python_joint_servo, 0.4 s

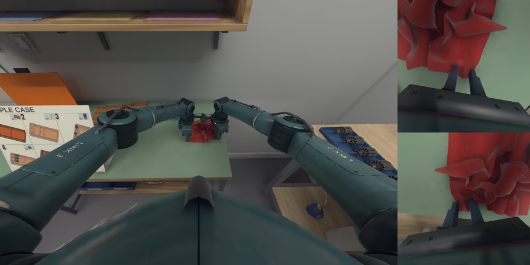R joints 68 5 -86 35 76 -73 -79, 593 -103 14, 0 1 -100, 94 35 0, 26. L joints 73 -1 -102 33 89 -69 -54, 581 57 14, 0 1 -100, -100 1 0, 26. Torso joints 470. Base. Head 0 48. Camera 107 0 577, 67 0 -74, 0 -100 0
right.servo_j([1.192, 0.091, -1.509, 0.615, 1.334, -1.275, -1.387])
right.gripper.move(0.026)
left.servo_j([1.265, -0.017, -1.779, 0.581, 1.561, -1.212, -0.947])
left.gripper.move(0.026)
torso.move(0.470)
base.move(0.000, 0.000, 0.000)
head.move(0.000, 0.837)

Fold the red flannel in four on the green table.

right.servo_j([1.190, 0.085, -1.508, 0.600, 1.336, -1.274, -1.395])
right.gripper.move(0.013)
left.servo_j([1.259, -0.023, -1.776, 0.561, 1.567, -1.218, -0.963])
left.gripper.move(0.013)
head.move(0.001, 0.837)
